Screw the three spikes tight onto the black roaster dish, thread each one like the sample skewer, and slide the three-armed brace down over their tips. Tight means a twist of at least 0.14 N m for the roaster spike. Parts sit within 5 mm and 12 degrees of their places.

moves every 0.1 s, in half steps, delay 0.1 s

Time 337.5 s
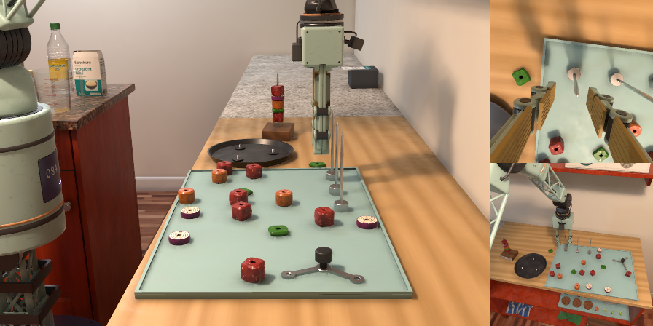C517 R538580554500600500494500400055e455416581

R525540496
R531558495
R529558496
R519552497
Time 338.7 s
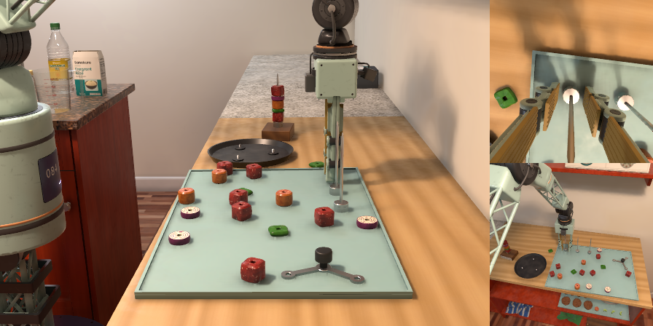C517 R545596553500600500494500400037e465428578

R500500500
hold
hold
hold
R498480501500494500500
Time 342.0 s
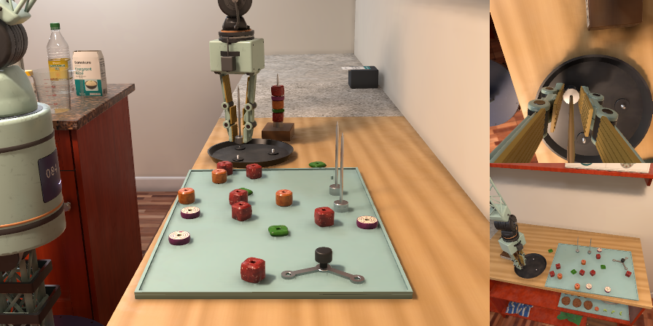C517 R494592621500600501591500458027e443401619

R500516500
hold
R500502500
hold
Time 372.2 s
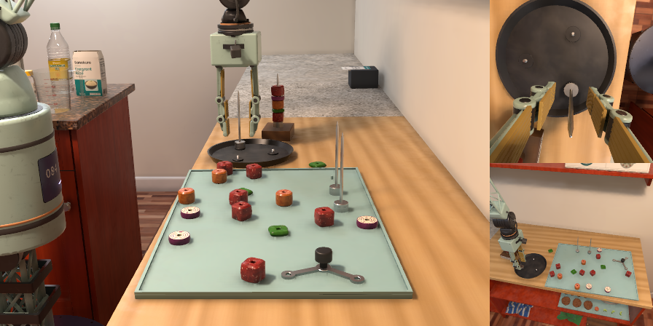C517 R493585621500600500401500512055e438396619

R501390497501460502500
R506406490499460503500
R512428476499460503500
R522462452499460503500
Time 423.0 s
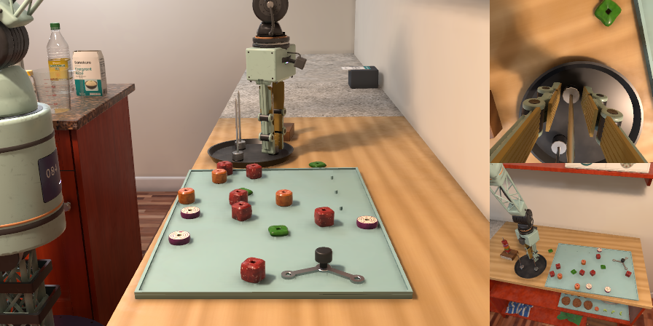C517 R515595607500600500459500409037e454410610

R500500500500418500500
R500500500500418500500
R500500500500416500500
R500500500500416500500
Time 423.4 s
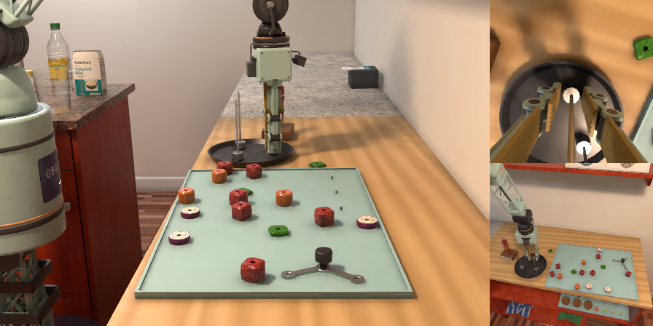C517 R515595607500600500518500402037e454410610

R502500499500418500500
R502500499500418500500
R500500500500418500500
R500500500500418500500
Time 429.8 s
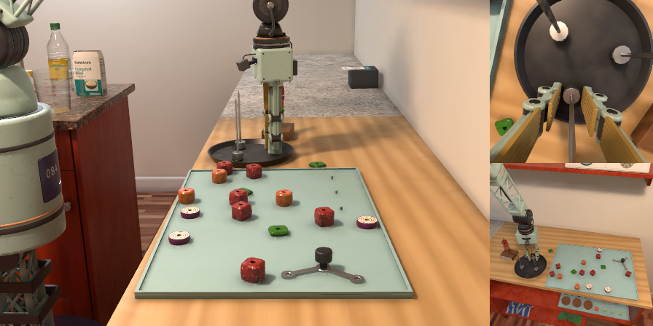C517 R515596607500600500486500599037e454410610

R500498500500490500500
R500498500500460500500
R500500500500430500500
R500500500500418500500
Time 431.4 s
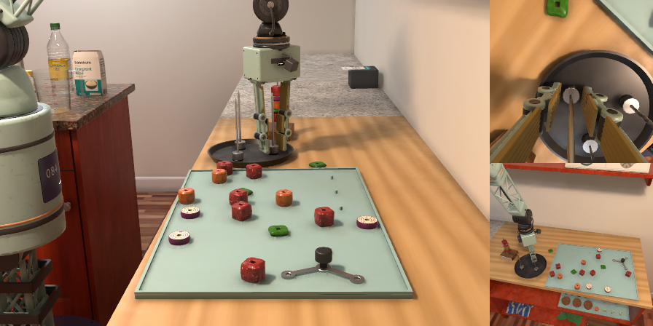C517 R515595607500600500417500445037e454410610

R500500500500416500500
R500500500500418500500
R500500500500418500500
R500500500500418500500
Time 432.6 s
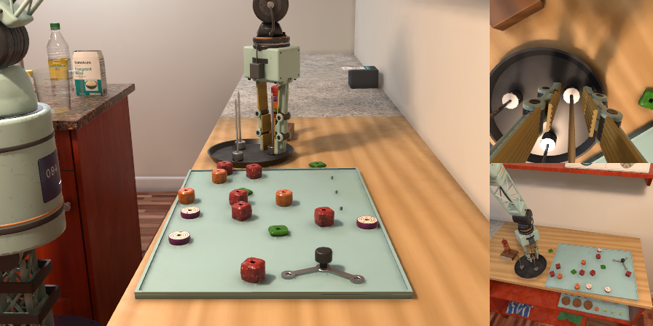C517 R515595607500600500574500433037e454410610

R500500500500418500500
R500500500500418500500
R500500500500416500500
R500500500500416500500
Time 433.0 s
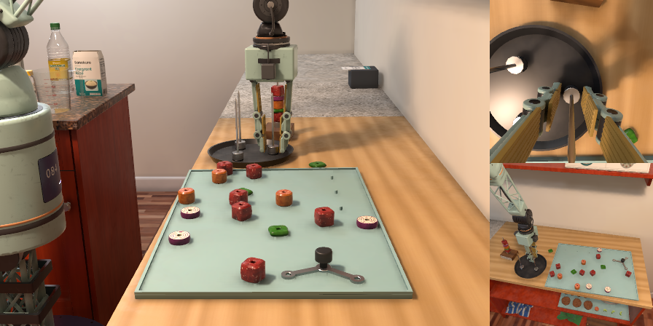C517 R515595607500600500599500488037e454410610

R500500500500418500500
R500500500500418500500
R500500500500418500500
R500500500500418500500
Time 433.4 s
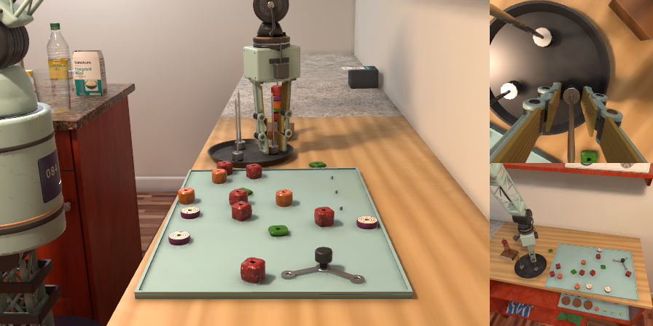C517 R515595607500600500588500547037e454410610

R500500500500418500500
R500500500500418500500
R500500500500434500500
R500500500500464500500
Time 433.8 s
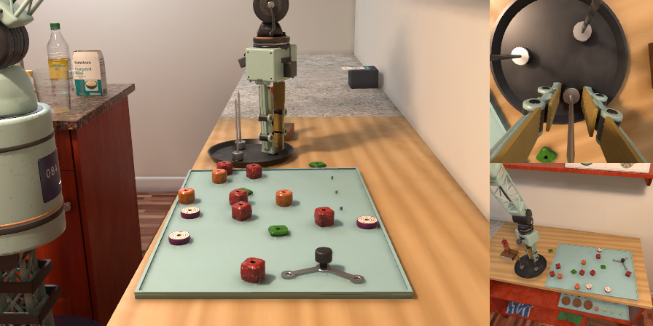C517 R515595607500600500547500588037e454410610

hold
hold
R500500500500502500463
hold
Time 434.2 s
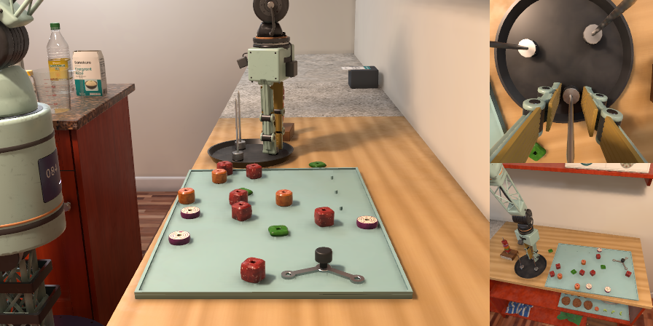C517 R515595607500600500538500592037e454410610

hold
hold
hold
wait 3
R502500499500534500500
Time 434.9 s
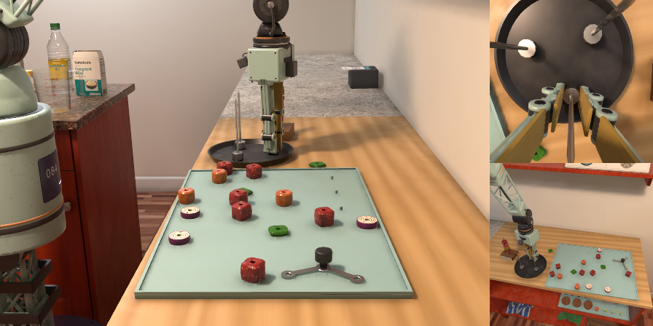C517 R515595607500600500539500592026e454410610

R502500499500568500500
R500500500500582500500
R500500500500582500500
R500500500500584500500
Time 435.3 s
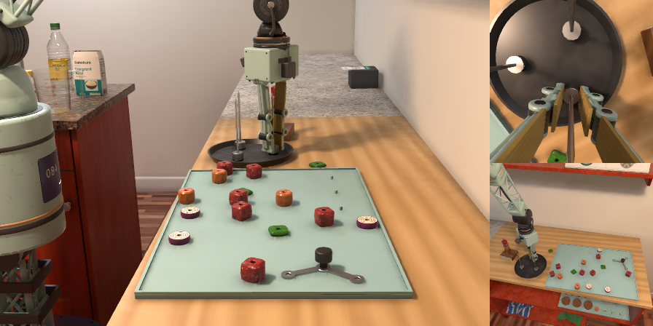C517 R515596607500600500571500571026e454410610

R500500500500584500500
R500500500500582500500
R500500500500582500500
R500500500500582500500
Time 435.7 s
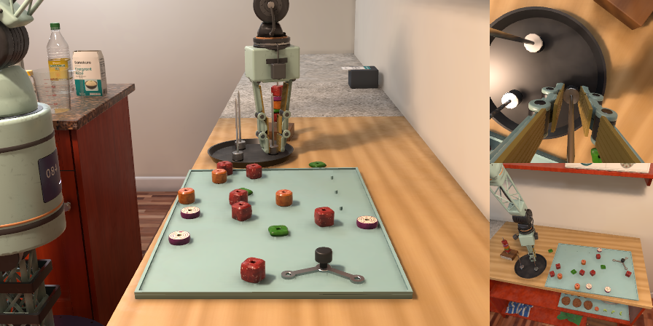C517 R515596607500600500598500518026e454410610

R500500500500582500500
R500500500500582500500
R500500500500584500500
R500500500500584500500
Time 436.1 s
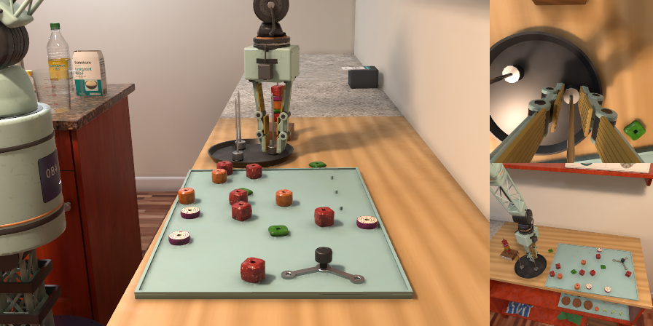C517 R515596607500600500591500458026e454410610

R500500500500582500500
R500500500500582500500
R500500500500582500500
R500500500500582500500
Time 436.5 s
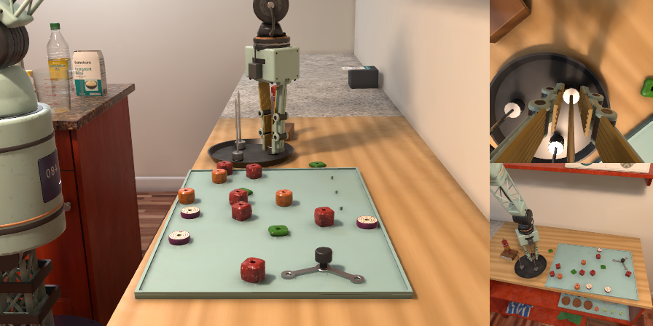C517 R515596607500600500551500414026e454410610

R500500500500582500500
R500500500500582500500
R500500500500582500500
R500500500500584500500
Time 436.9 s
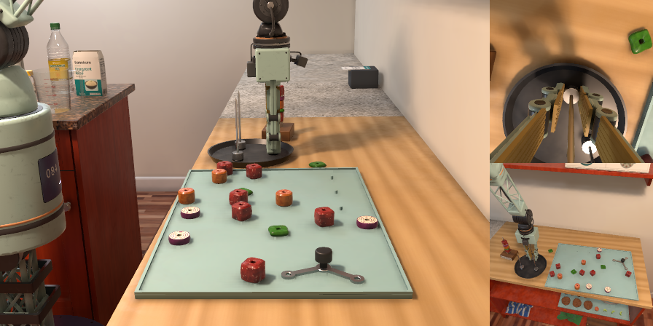C517 R515596607500600500493500400026e454410610

R500500500500584500500
R500500500500582500500
R500500500500582500500
R500500500500582500500
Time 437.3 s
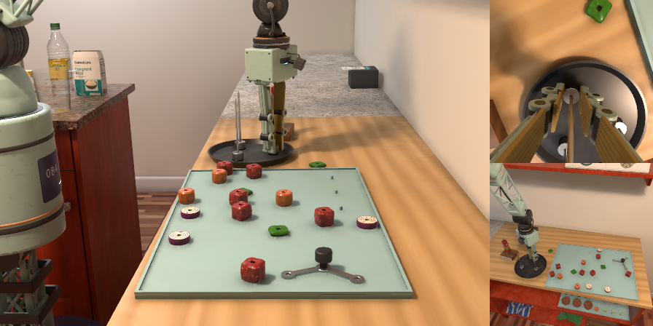C517 R515596607500600500437500422026e454410610

R500500500500582500500
R500500500500582500500
R500500500500582500500
R500500500500582500500
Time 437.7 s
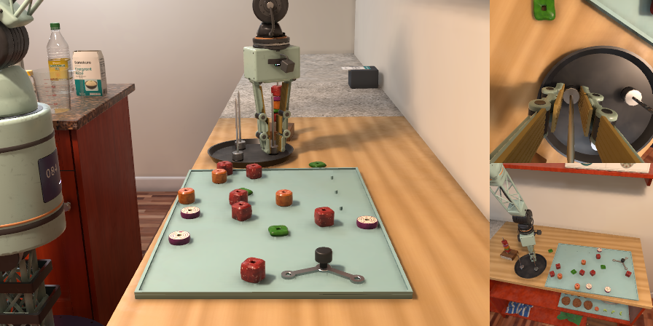C517 R515596607500600500404500472026e454410610

R500500500500584500500
R500500500500584500500
R501500502500582500500
R501500502500582500500
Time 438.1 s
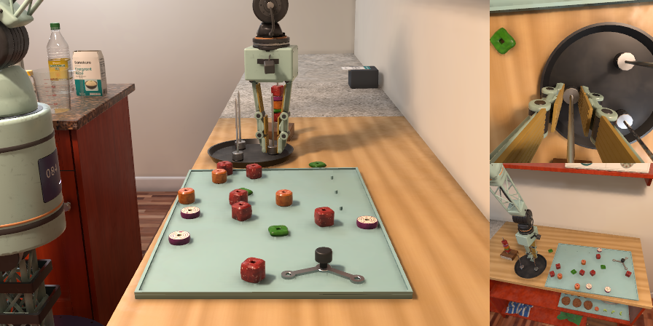C517 R515596607500600500405500532026e454410610

R500500500500582500500
R500500500500582500500
R500500500500582500500
R500500500500582500500
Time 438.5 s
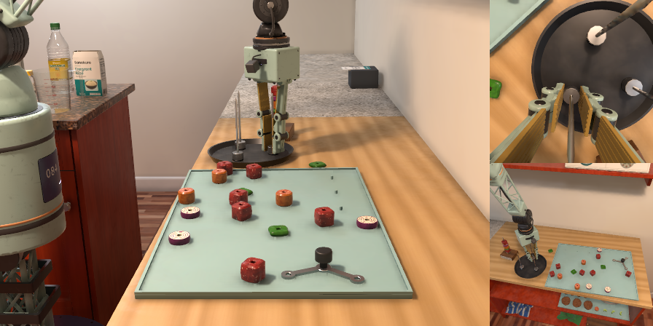C517 R515596607500600500440500580026e454410610

R500500500500574500511
R500500500500544500500
hold
hold
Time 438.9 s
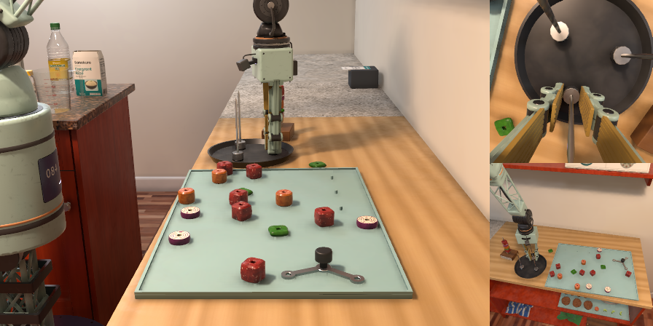C517 R515596607500600500486500599035e454410610

R500500500500488500500
R500500500500458500500
R500500500500430500500
R500500500500418500500
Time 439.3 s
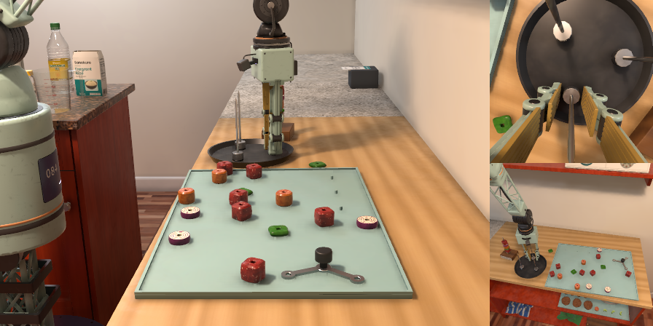C517 R515596607500600500474500596037e454410610

R500500500500418500500
R500500500500418500500
R500500500500418500500
R500500500500416500500
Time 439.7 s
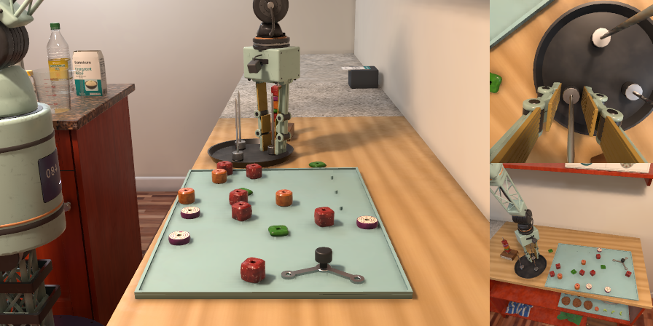C517 R515596607500600500424500565037e454410610

R500500500501416502500
R500500500501418502500
R500500500500418500500
R500500500500418500500
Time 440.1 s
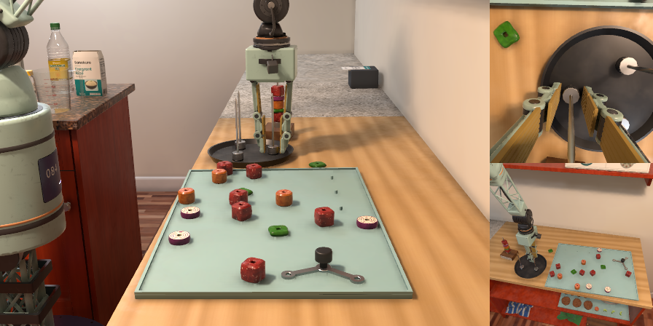C517 R515596607500600500400500509037e454410610

R500500500500418500500
R502500499500418500500
R500500500500418500500
R500500500500418500500
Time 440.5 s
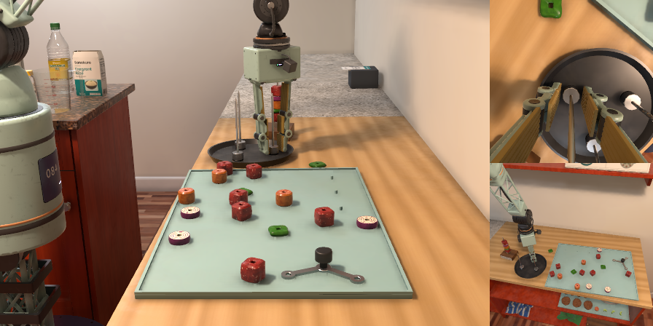C517 R515596607500600500413500451037e454410610

R500500500500418500500
R500500500500418500500
R500500500500418500500
R500500500500418500500
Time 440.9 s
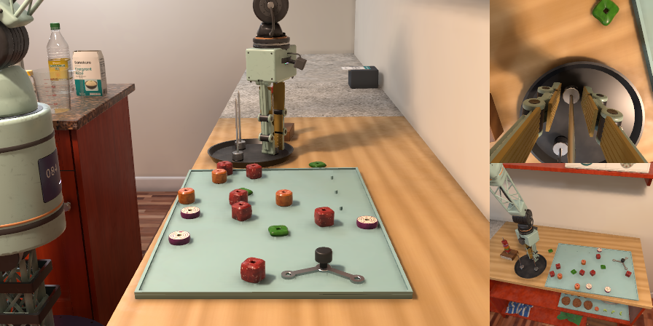C517 R515596607500600500456500410037e454410610

R500500500500418500500
R500500500500418500500
R500500500500418500500
R500500500500418500500
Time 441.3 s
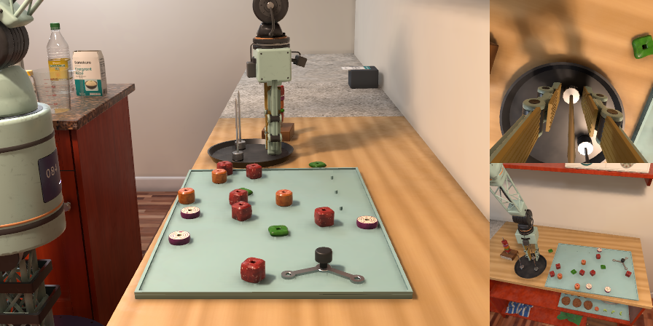C517 R515596607500600500515500401037e454410610

R500500500500418500500
R500500500500416500500
R500500500500416500500
R500500500500418500500
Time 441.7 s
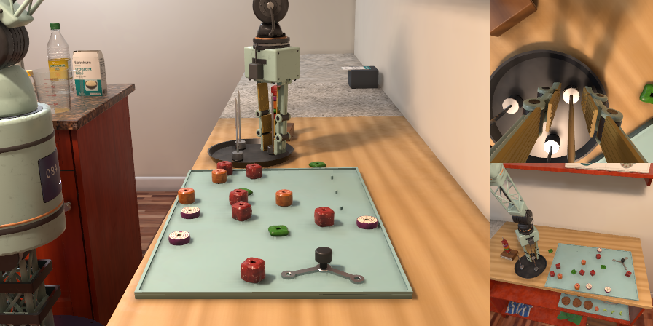C517 R515596607500600500569500428037e454410610

R500500500500418500500
R500500500500418500500
R500500500500418500500
R500500500500418500500
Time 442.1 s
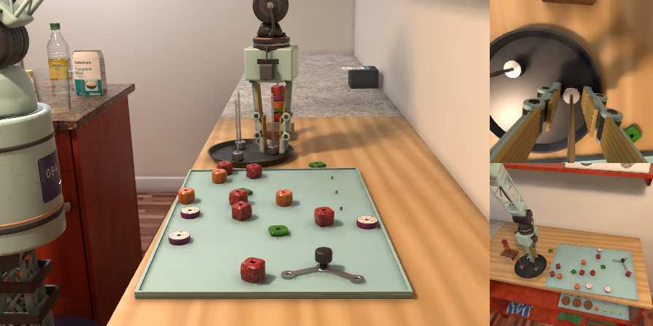C517 R515596607500600500598500480037e454410610

R500500500500418500500
R500500500500418500500
R500500500500418500500
R500500500500418500500
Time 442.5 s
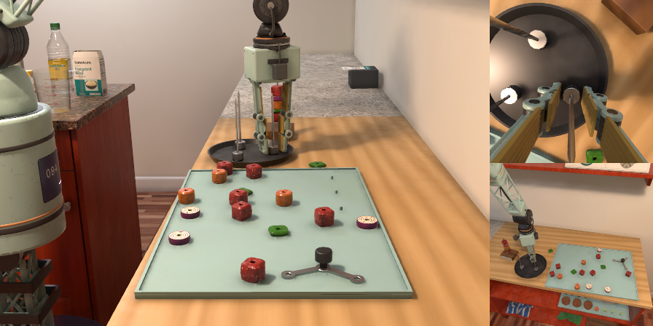C517 R515596607500600500592500540037e454410610

R500500500500418500500
R500500500500416500500
R500500500500432500500
R500500500500464500500
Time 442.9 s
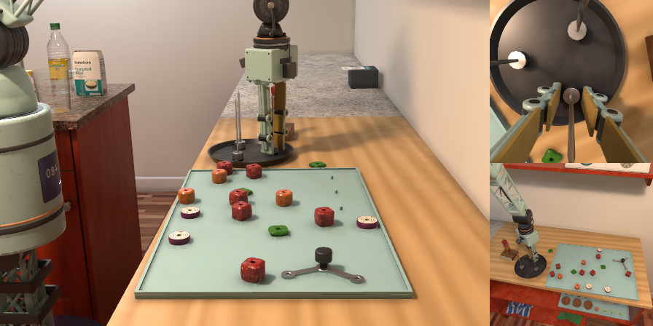C517 R515596607500600500553500585037e454410610

hold
hold
R500500500500502500463
hold
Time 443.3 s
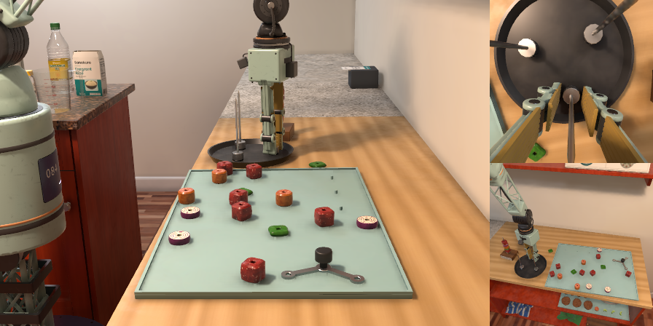C517 R515596607500600500538500592037e454410610

hold
hold
hold
hold
R500500500500534500500
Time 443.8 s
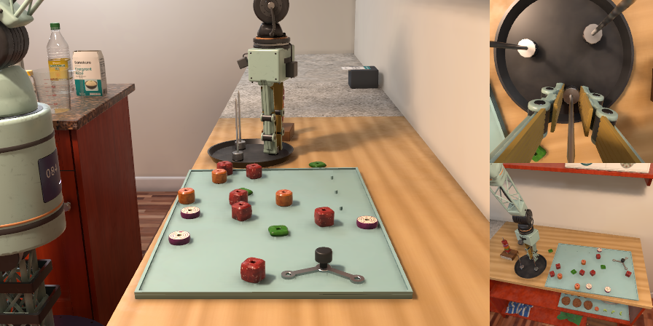C517 R515596607500600500539500592026e454410610

R500500500500568500500
R500500500500582500500
R500500500500582500500
R500500500500584500500
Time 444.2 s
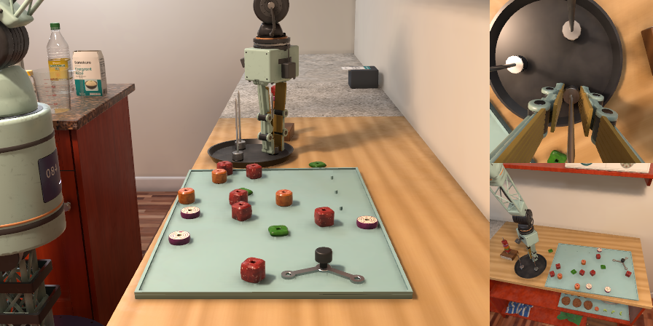C517 R515596607500600500571500571026e454410610

R500500500500584500500
R500500500500582500500
R500500500500582500500
R500500500500582500500
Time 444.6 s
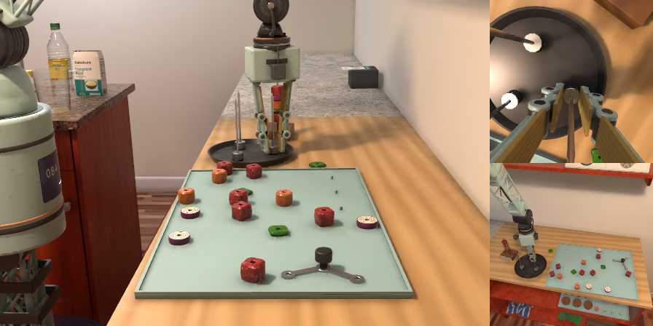C517 R515596607500600500598500518026e454410610

R500500500500582500500
R500500500500582500500
R500500500500584500500
R500500500500584500500
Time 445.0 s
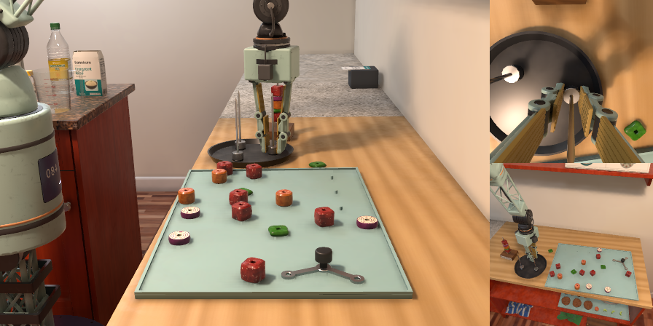C517 R515596607500600500591500458026e454410610

R500500500500582500500
R500500500500582500500
R500500500500582500500
R500500500500582500500
